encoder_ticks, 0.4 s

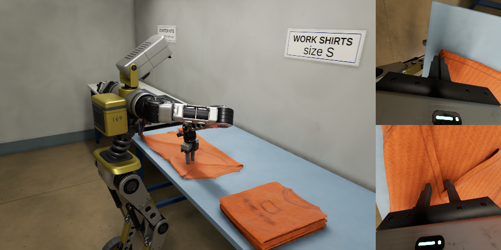R joints 88 43 -121 127 -116 65 -18, 313 -149 19, 6 2 -100, 94 33 7, 35. L joints 48 79 -73 124 78 -85 -51, 261 327 35, -24 3 -97, 96 -12 -25, 3. Torso joints 418. Base. Camera -541 -1208 724, 58 74 -34, 79 -61 2
3044,2535,675,3493,724,2788,1842,35,2590,2943,1213,3460,2936,1081,1463,3,418,0,0,2048

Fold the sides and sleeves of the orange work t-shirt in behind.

3037,2533,673,3488,717,2785,1843,35,2590,2942,1213,3459,2936,1079,1463,0,418,0,0,2048
